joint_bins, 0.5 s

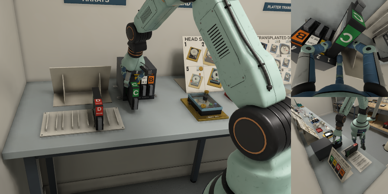R joints 41 31 93 -2 29 -70, 448 -427 129, 21 -31 -93, 85 53 1, 45, tips 0 -31 147, 25 15 146, -26 15 146. Torso joints 280. Camera 111 519 560, 24 -86 -45, -95 -30 7

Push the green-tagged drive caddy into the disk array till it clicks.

126 89 177 130 124 126 13 128 140 127 118 122 126 139 121 126 128
